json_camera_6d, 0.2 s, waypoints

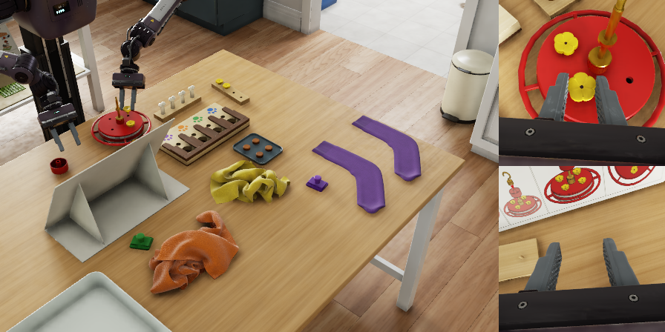R -571 -68 1916, 40 92 1, -83 37 -43, 44. L -441 -213 2175, -4 99 -11, -100 -3 4, 27. Base. Camera 2112, 0 -77 -64
{"right": {"position": [-0.571, -0.068, 1.916], "rotation": [0.395, -0.165, -0.904, -0.825, 0.368, -0.428], "gripper": 0.044}, "left": {"position": [-0.441, -0.213, 2.175], "rotation": [-0.037, -0.115, -0.993, -0.999, -0.032, 0.041], "gripper": 0.027}, "base": [0.000, 0.000, 0.000]}

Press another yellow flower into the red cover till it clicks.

{"right": {"position": [-0.571, -0.068, 1.916], "rotation": [0.395, -0.165, -0.904, -0.825, 0.368, -0.428], "gripper": 0.044}, "left": {"position": [-0.441, -0.207, 2.180], "rotation": [-0.037, -0.119, -0.992, -0.999, -0.033, 0.041], "gripper": 0.000}, "base": [0.000, 0.000, 0.000]}
